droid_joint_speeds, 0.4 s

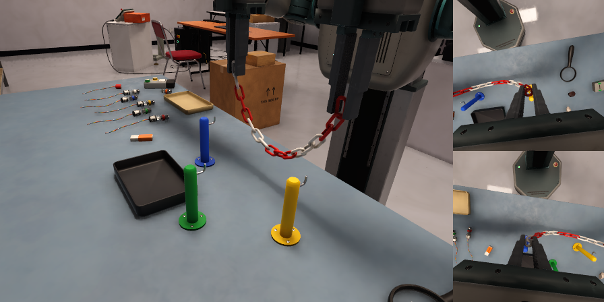R joints 108 36 -89 122 -72 92 -82, 475 -130 226, 0 0 -100, 20 98 0, 20. L joints 104 38 -87 112 105 -96 63, 535 164 226, 0 0 -100, 21 98 0, 20. Torso joints 637. Camera 975 355 386, -62 -63 -48, -72 69 2

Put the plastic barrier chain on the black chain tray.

[0.03, 0.04, 0.05, -0.12, 0.00, 0.06, -0.20, 0.90, 0.04, -0.17, 0.03, -0.21, 0.05, -0.03, 0.02, 0.90, 0.000]
